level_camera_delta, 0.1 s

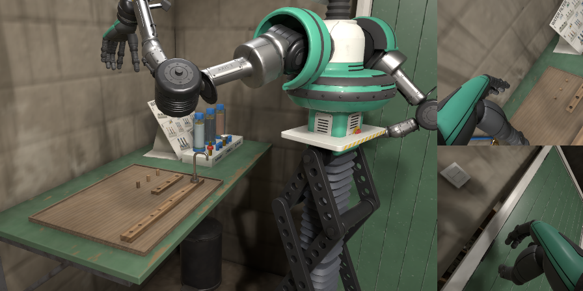R 515 323 1351, 55 35 76, 21 -94 29, 39, tips 15 20 124, 24 73 125, 6 74 125, -10 40 66, -21 39 59. L -268 80 1012, 0 100 0, 68 0 -73, 96, tips 15 12 123, 21 -106 124, 4 -106 125, -13 -107 122, -28 -104 102. Base. Camera 542, 0 30 95, 100 -1 0

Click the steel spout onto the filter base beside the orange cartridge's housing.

R500499498500500500501t500499500i500500500m500499500r500500500l501500499 L499500498500500500500 B499481459
